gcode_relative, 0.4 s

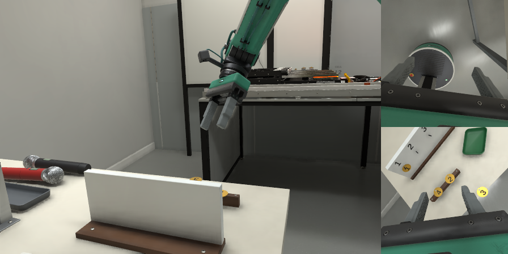R 415 -602 171, 62 10 -78, -11 -97 -22, 63. L 494 -83 195, 0 0 -100, 0 -100 0, 110. Base. Camera 861 -97 322, -58 -78 -23, -79 61 -6

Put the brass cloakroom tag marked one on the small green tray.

T1 G91 G1 X49.1 Y54.9 Z-20.8 A-3.1 B-11.4 C11.2 S53.1
